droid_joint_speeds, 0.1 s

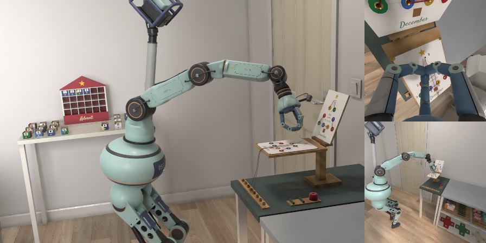R joints 4 49 40 -24 60 111, 740 -146 1032, 35 -39 -85, -35 -90 26, 0, tips 0 -6 132, 7 2 132, -7 3 132. Torso joints 248. Base. Camera 901 -1901 1517, -34 91 -24, 94 34 -7

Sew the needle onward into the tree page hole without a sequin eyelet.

[0.01, 0.06, -0.04, 0.00, -0.03, 0.00, 1.00, 0.000, 0.000, 0.000, 0.000, 0.000, 0.000, 0.000, 0.000, 0.000, 0.000, 0.000, 0.000, 0.00]
